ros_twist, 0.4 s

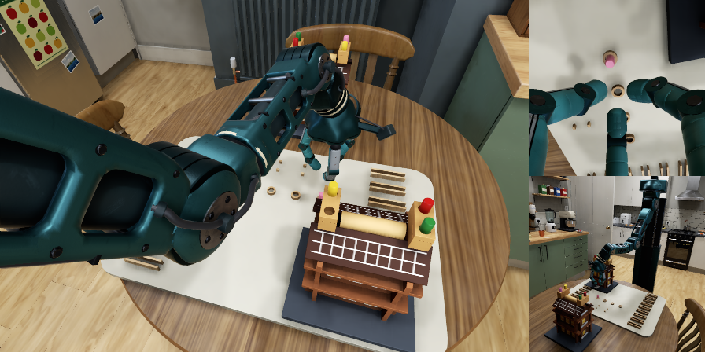R 543 -202 137, -1 1 -100, -67 75 2, 20, tips 0 -18 152, 16 9 152, -16 9 152. Base. Camera 100 -176 588, 66 15 -74, 17 -98 -5

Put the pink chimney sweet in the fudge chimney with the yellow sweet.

twist: {linear: {x: 0.018, y: 0.001, z: -0.121}, angular: {x: -0.02, y: 0.01, z: 0.06}}
gripper: {position: 0.020}
thumb: {thumb_x: 0.000, thumb_y: 0.000, thumb_z: 0.000}
index: {index_x: 0.000, index_y: 0.000, index_z: 0.000}
middle: {middle_x: 0.000, middle_y: 0.000, middle_z: 0.000}
cmd_vel: {linear: {x: 0.000, y: 0.000}, angular: {z: 0.000}}
